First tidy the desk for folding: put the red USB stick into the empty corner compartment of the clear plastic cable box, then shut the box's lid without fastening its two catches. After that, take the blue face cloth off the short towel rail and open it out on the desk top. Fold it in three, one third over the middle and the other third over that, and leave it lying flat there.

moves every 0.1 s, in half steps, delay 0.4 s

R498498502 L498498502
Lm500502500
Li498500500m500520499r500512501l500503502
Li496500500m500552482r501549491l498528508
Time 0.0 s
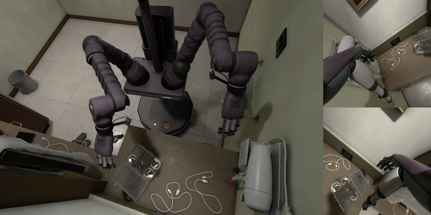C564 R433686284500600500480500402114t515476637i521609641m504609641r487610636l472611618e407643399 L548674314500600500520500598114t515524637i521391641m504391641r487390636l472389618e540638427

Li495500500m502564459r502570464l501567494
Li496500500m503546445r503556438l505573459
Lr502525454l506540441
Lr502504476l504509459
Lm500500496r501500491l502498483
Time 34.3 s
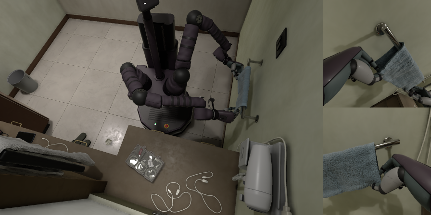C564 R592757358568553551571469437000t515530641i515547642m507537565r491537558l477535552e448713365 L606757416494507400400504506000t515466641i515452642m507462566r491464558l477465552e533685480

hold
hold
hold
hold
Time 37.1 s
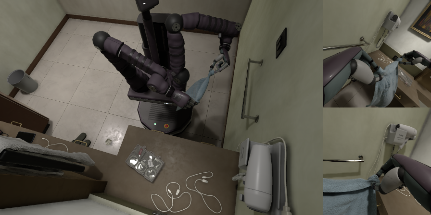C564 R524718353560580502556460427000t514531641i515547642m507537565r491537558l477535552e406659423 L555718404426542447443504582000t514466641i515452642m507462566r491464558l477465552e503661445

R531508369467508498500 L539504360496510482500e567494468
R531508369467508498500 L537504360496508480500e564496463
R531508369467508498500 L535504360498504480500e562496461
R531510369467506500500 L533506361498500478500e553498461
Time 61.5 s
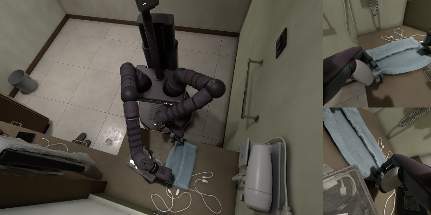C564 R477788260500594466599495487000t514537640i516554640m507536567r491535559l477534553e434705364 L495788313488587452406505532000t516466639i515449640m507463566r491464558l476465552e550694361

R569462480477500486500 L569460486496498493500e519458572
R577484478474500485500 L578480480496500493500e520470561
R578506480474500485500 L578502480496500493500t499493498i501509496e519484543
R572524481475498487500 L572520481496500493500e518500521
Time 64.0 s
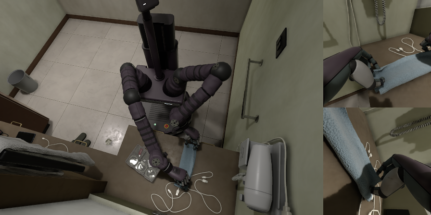C564 R503784252514581443597477492014t515520639i515562640m506535579r491532570l478532563e437708363 L520783306495586449406513531012t515479640i515437640m507465580r491468570l478469562e558684380

R563494479t500504499i500497498r500500499l500500499 L565494481t500508500i500491500
R567484480t499491501i499509502m500500502r500500502l500500502 L567486480e502480542
R566460483t499484502i499516504m500500503r500500503l500500503 L564462483e485462558
R559438488t499490502i499511503r500500503 L556438487t500505500i500496500e461442571
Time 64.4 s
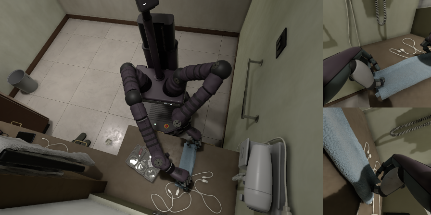C564 R507784250514581443597477492002t516528638i516555638m506535577r491532567l478532560e439711363 L524783305495586449406513531012t515479640i515438640m507465580r491468570l478469562e558683382

R542416504t500484501i500516501m500501502 L539416500t500514500i500486500e425422584
R524408518t501483500i500518500 L519406513t500513500
R508402529t500485500 L501404526
R495400538500500498500 L486404533e318420600
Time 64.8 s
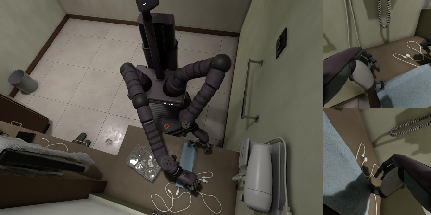C564 R517781246514581443597477492016t515519639i515565640m506534579r491532569l478532562e447721362 L535780302495586449406514531024t515486640i515429640m507465580r491468570l478469562e558679389

R490404541 L480404535e328444600
R489414539 L480412531e370468592
R492432532 L485426526e413484575
R494458520 L491454516
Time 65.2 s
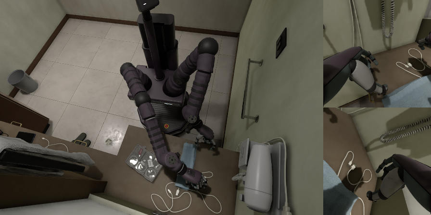C564 R522766249514581443597477492043t515501640i515583641m506535580r491532570l478532563e450719364 L538766303496586449406514531044t515500640i515416640m507465580r491468570l478469562e542665403

hold
R497492505
hold
hold
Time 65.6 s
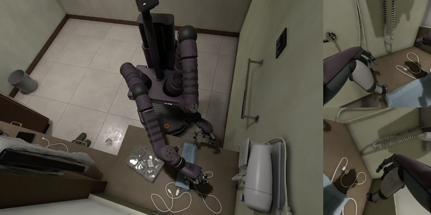C564 R520753254515580442597477492045t515499640i515584641m506535580r491532570l478532563e449705369 L536753308496586449406514531044t515500640i515416640m507465580r491468570l478469562e517658418

hold
hold
hold
hold
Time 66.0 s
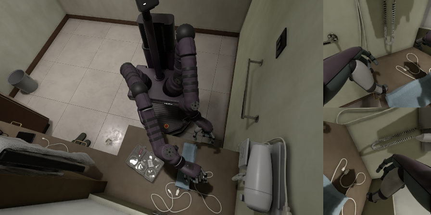C564 R520752255515581443597477492045t515499640i515584641m506535580r491532570l478532563e448703370 L535752308496586449406514531044t515500640i515416640m507465580r491468570l478469562e515658421

hold
hold
hold
hold
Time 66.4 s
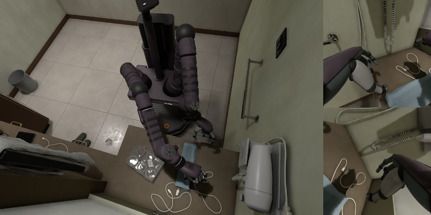C564 R520752255515581443597477492045t515499640i515584641m506535580r491532570l478532563e448703370 L535752309496586449406514531044t515500640i515416640m507465580r491468570l478469562e515658421

hold
hold
hold
hold
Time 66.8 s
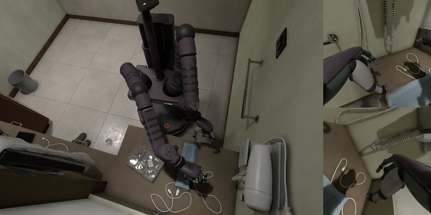C564 R520752255515581443597477492045t515499640i515584641m506535580r491532570l478532563e448703370 L535752309496586449406514531044t515500640i515416640m507465580r491468570l478469562e515658421

done
